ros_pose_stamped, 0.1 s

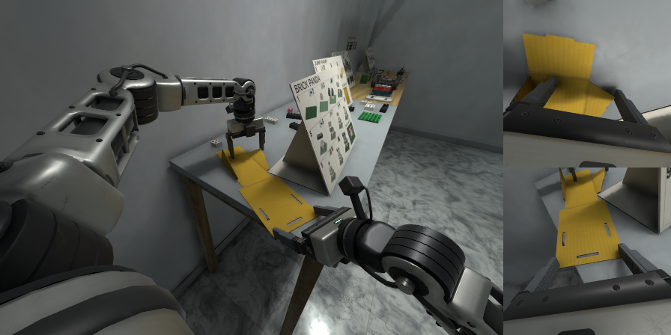R 374 125 18, 30 76 -57, 93 -36 0, 110. L 543 410 18, 6 -2 -100, 88 -46 6, 104. Base. Head 38 36. Camera 108 53 345, 64 50 -58, 61 -79 0
right_pose: {position: {x: 0.3744, y: 0.1249, z: 0.0177}, orientation: {x: -0.731, y: -0.501, z: -0.382, w: 0.261}}
right_gripper: {position: 0.1100}
left_pose: {position: {x: 0.5429, y: 0.4101, z: 0.0181}, orientation: {x: 0.855, y: 0.518, z: 0.019, w: 0.025}}
left_gripper: {position: 0.1041}
base: {forward: 0.0000, left: 0.0000, turn_left: 0.000}
head: {pan: 0.661, tilt: 0.620}

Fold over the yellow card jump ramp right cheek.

right_pose: {position: {x: 0.3752, y: 0.1248, z: 0.0111}, orientation: {x: -0.735, y: -0.503, z: -0.375, w: 0.256}}
left_pose: {position: {x: 0.5380, y: 0.4141, z: 0.0134}, orientation: {x: 0.853, y: 0.515, z: 0.042, w: 0.072}}
left_gripper: {position: 0.1005}
base: {forward: -0.0001, left: 0.0000, turn_left: 0.000}
